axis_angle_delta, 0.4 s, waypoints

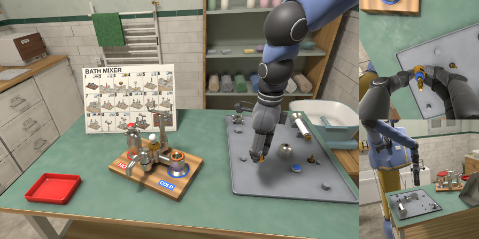R 579 -241 114, 1 1 -100, 58 -81 0, 19, tips 0 -21 176, 15 21 178, -15 21 178. Base. Camera 227 146 552, 78 -31 -54, -40 -91 -6

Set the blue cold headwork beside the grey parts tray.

position: -3.0 -5.2 -5.8; rotation: -0.39 0.75 0.54 0.3; gripper: 0.5; thumb: 0.0 1.2 -0.5; index: 0.0 -1.0 -0.4; middle: 0.0 -1.1 -0.4
base: 0.0 0.0 0.1
